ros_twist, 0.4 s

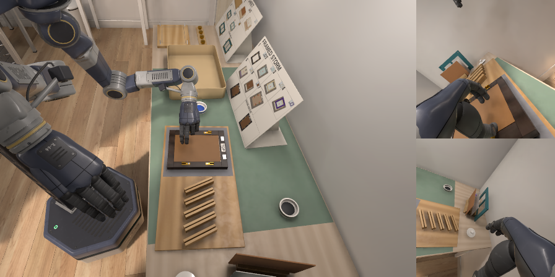R 485 -91 355, 0 0 -100, 100 0 0, 96, tips 15 -12 123, 21 106 124, 4 106 125, -13 107 122, -28 104 102. L 449 296 56, 15 -27 -95, -47 83 -31, 48, tips 15 -15 125, 23 -77 125, 7 -78 125, -10 -40 66, -22 -39 59. Base. Camera 732 -179 765, -22 57 -79, 89 45 8

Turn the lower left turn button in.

right_twist: {linear: {x: 0.000, y: 0.000, z: 0.000}, angular: {x: 0.00, y: 0.00, z: 0.00}}
right_gripper: {position: 0.096}
right_thumb: {thumb_x: 0.000, thumb_y: 0.000, thumb_z: 0.000}
right_index: {index_x: 0.000, index_y: 0.000, index_z: 0.000}
right_middle: {middle_x: 0.000, middle_y: 0.000, middle_z: 0.000}
right_ring: {ring_x: 0.000, ring_y: 0.000, ring_z: 0.000}
right_little: {little_x: 0.000, little_y: 0.000, little_z: 0.000}
left_twist: {linear: {x: 0.035, y: 0.019, z: 0.029}, angular: {x: 0.00, y: 0.00, z: 0.00}}
left_gripper: {position: 0.046}
left_thumb: {thumb_x: -0.001, thumb_y: -0.003, thumb_z: 0.001}
left_index: {index_x: 0.000, index_y: 0.000, index_z: 0.000}
left_middle: {middle_x: 0.000, middle_y: 0.000, middle_z: 0.000}
left_ring: {ring_x: 0.000, ring_y: 0.000, ring_z: 0.000}
left_little: {little_x: 0.000, little_y: 0.000, little_z: 0.000}
cmd_vel: {linear: {x: 0.000, y: 0.000}, angular: {z: 0.000}}
